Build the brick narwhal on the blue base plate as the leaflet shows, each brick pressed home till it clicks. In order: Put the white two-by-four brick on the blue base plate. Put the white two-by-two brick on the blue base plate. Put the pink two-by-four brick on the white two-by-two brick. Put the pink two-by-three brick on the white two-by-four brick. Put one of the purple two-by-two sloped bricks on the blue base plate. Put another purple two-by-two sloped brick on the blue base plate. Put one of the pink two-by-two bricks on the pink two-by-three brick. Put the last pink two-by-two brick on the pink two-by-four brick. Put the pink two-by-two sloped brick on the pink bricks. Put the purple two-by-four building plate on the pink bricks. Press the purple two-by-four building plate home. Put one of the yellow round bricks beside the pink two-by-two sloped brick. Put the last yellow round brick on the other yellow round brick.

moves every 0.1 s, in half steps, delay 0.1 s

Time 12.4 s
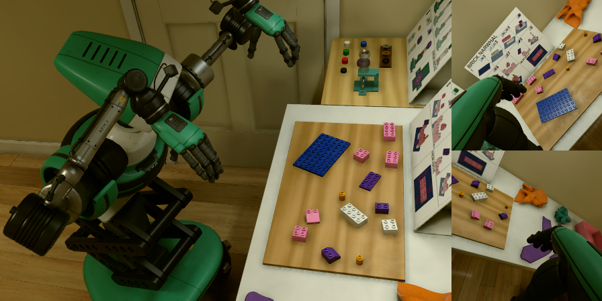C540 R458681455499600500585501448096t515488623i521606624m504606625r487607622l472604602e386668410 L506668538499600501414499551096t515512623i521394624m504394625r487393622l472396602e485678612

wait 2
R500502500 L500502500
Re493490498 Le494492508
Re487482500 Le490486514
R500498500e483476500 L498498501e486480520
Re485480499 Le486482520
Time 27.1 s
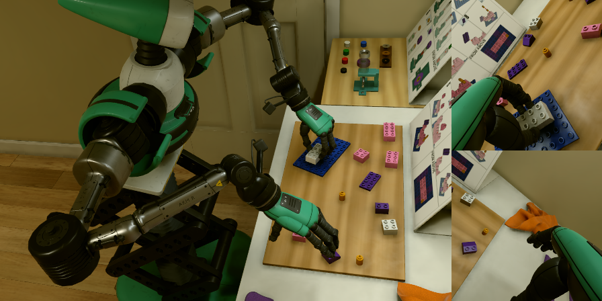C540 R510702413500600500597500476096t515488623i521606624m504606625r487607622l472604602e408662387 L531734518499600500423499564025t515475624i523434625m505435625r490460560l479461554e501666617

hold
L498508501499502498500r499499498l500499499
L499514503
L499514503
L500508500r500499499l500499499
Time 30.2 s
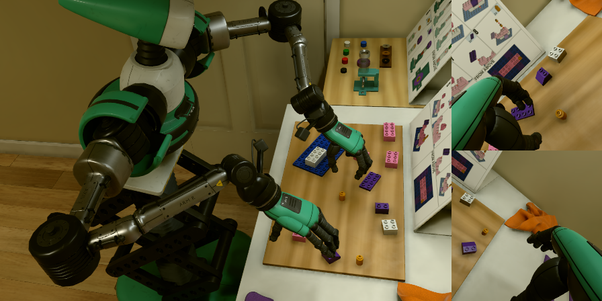C540 R510702413500600500597500476096t515488623i521606624m504606625r487607622l472604602e408662387 L548728485499600500408499539044t515483624i523424625m506424625r490460565l478461558e519666584

L560504380499466498500e498514348
L558510387499468498500e480516352
L553512397499472498500
L542516420499478496500e459528381
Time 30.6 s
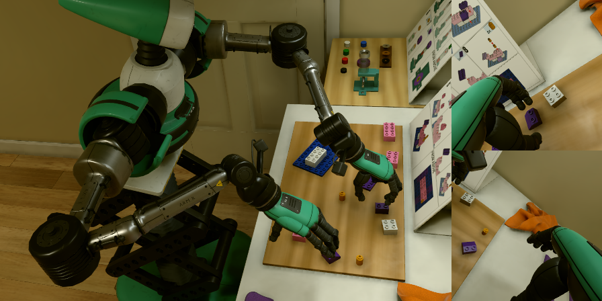C540 R510702413500600500597500476096t515488623i521606624m504606625r487607622l472604602e408662387 L560729461498600501401498516044t515483624i523424625m506424625r490460566l479461559e519668552

R498500501 L529522443499482496500e458532409
L517518471
hold
hold
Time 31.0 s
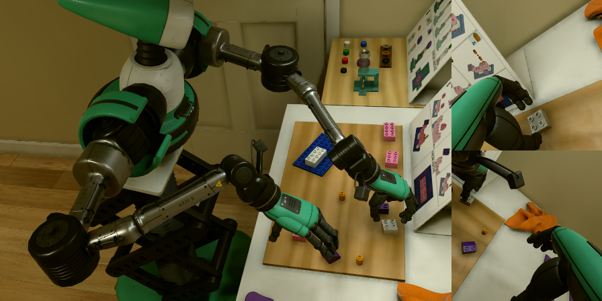C540 R510702413500600500597500476096t515488623i521606624m504606625r487607622l472604602e408662387 L565732451499600500400499506044t515483624i523424625m506424625r490460566l479461559e511673532

hold
hold
hold
L498512501
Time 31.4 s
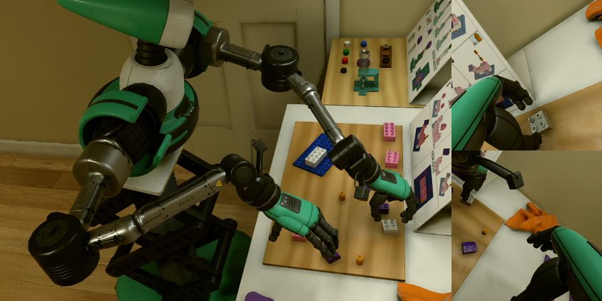C540 R510702413500600500597500476096t515488623i521606624m504606625r487607622l472604602e408662388 L566732451500600500400500506044t515483624i523424625m506424625r490460566l479461559e511673532

L496522501
L498530501
L500530500t500497500i500502500m500503500
L500520500t500495500i500504500m500505500
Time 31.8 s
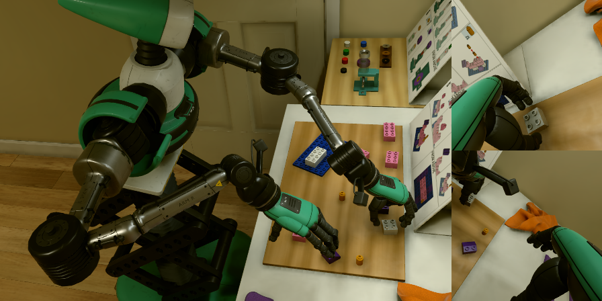C540 R510702413500600500597500476096t515488623i521606624m504606625r487607622l472604602e408662387 L565736451500600500400500506044t515483624i523424625m506424625r490460566l479461559e510675532

L501510502i500504500m500505500
Lt500496500i500504500m500505500
Lt500496500i500504500m500505500
Li500504500m500505500
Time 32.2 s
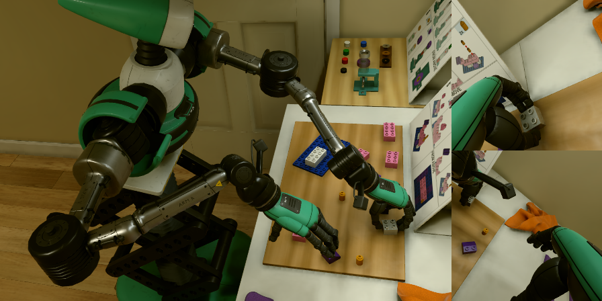C540 R510702413500600500597500476096t515488623i521606624m504606625r487607622l472604602e408662387 L565739451500600500400500506033t515478624i523429625m506430625r490460566l479461559e510677532

Lt500496500i500504500m500505500
L498494501t500501500i500504500m500500499
L498476505i500504500m500500499
L496454512500502500500t500494499i500501500m500504499
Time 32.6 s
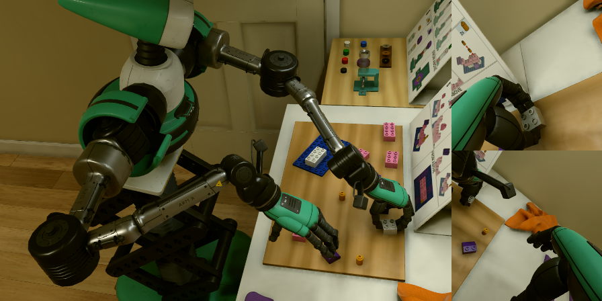C540 R510702413500600500597500476096t515488623i521606624m504606625r487607622l472604602e408662387 L565739451500600500400500506030t515478625i523433625m506433625r490460566l479461559e510677532

L486444539500510500500t502482496i499504499m500509498r500500498l500499498
L478446571500516500500t503474492i499508497m500512496r500500497e547472606
L469456600501522502500t502474492i499511497m499513495l501500497e543474635
L465468612501526502500i499512496m499514494r500500497l501499498e529480644
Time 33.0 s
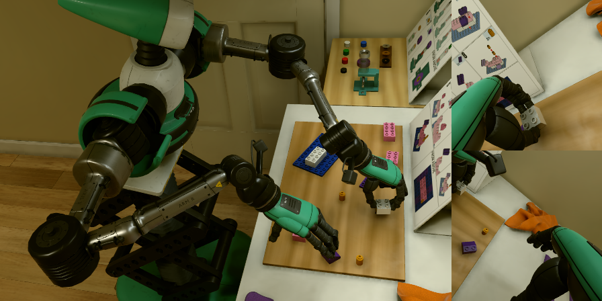C540 R510702413500600500597500476096t515488623i521606624m504606625r487607622l472604602e408662387 L562728461501600500401501514026t516474624i523433625m507434626r490460564l479460557e516672545

L460476617501526502500m499515494r500500497l501499498e513486648
L459486620501526502500l500500498e497490645
L461492619501528502500t502475492r500500497l500500498e482492644
L462496621501528504500e466492641
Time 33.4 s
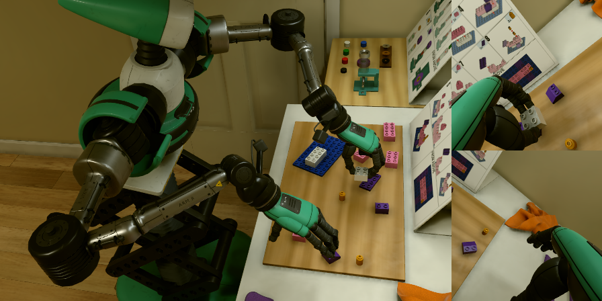C540 R510702413500600500597500476096t515488623i521606624m504606625r487607622l472604602e408662388 L555724482501600499405501530026t515475624i524434625m506434625r490460561l479460555e520669576

L460504622501528504500m499514495r500499497l500499498e452494637
L459506620501528502500
L460516617501528502500
L464520610501526502500r499499499l500499499
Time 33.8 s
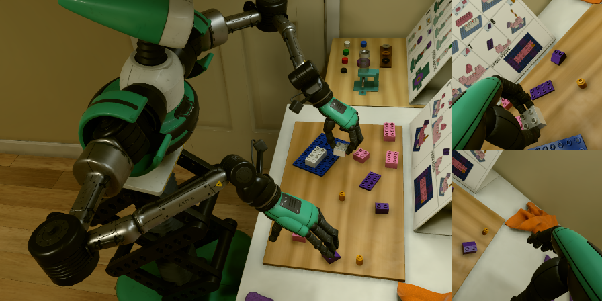C540 R510702413500600500597500476096t515488623i521606624m504606625r487607622l472604602e408662388 L545724510500600499414501551026t515475624i524434625m506434626r490459557l479459552e510667604

L470528591501520504500
L477534569501516502500
L488540538i499511497m500514494r500499499l500500499
L497538516
